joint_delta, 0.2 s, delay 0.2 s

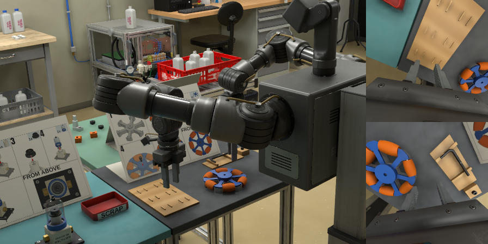R joints 102 7 -113 102 -67 7 -54, 483 -64 907, 0 0 -100, 85 -53 0, 48. L joints 106 40 -114 126 -72 2 5, 429 266 931, 0 0 -100, 19 -98 0, 37. Torso joints 732. Base. Camera -805 1187 1697, 73 -58 -34, -64 -77 -5

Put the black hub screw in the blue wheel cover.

R515600446447524527347478 L498500499499501498500500 T501 B500500500
